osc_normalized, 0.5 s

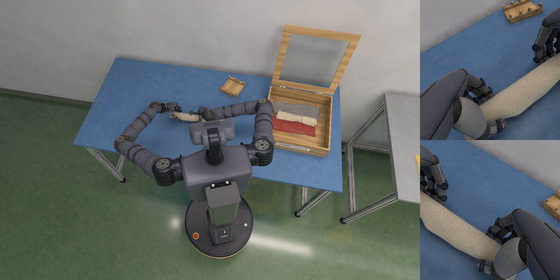R 545 7 892, 6 30 -95, 98 -20 0, 31, tips 15 19 125, 21 68 126, 4 63 125, -13 60 122, -28 59 109. L 601 137 893, -17 -26 -95, -84 55 0, 32, tips 18 -19 125, 21 -67 126, 4 -64 126, -13 -60 122, -27 -60 109. Base. Camera -395 74 2341, 46 -6 -88, -20 -98 -4

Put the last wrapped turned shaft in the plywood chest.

[0.009, -0.025, 0.150, 0.000, 0.000, 0.025, 0.66, 0.000, 0.000, 0.000, 0.000, 0.000, 0.000, 0.000, 0.000, 0.000, 0.000, 0.000, 0.000, 0.000, 0.000, 0.000, -0.007, -0.018, 0.148, 0.001, 0.001, 0.031, 0.65, 0.000, 0.000, 0.000, 0.000, 0.000, 0.000, 0.000, 0.000, 0.000, 0.000, 0.000, 0.000, 0.000, 0.000, 0.000, 0.000, 0.000, 0.000]
